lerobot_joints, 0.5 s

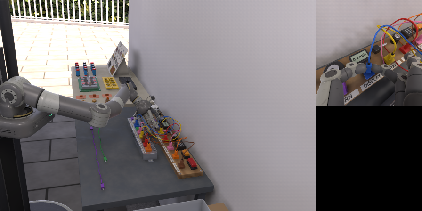R joints -10 107 93 82 62 -118 44, 657 475 60, 76 -8 -64, -10 -99 -1, 10, tips 0 -19 158, 30 103 172, 0 14 160, -30 107 171. Torso joints 773. Base. Camera 910 -1108 863, -15 91 -39, 98 19 6
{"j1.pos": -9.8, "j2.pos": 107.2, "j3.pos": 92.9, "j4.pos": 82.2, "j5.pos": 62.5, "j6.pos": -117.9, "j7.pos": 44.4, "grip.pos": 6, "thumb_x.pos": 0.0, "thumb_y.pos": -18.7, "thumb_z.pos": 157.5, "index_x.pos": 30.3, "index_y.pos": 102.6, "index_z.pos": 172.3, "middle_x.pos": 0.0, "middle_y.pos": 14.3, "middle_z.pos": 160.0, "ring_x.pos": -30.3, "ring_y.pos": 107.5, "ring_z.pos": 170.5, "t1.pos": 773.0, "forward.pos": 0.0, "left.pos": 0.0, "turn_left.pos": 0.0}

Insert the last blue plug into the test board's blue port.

{"j1.pos": -6.3, "j2.pos": 107.2, "j3.pos": 96.2, "j4.pos": 85.0, "j5.pos": 68.7, "j6.pos": -112.9, "j7.pos": 33.3, "grip.pos": 0, "thumb_x.pos": 0.0, "thumb_y.pos": -15.0, "thumb_z.pos": 155.8, "index_x.pos": 30.3, "index_y.pos": 103.5, "index_z.pos": 171.9, "middle_x.pos": 0.0, "middle_y.pos": 9.5, "middle_z.pos": 157.8, "ring_x.pos": -30.3, "ring_y.pos": 112.5, "ring_z.pos": 166.7, "t1.pos": 772.2, "forward.pos": 0.0, "left.pos": 0.0, "turn_left.pos": 0.0}
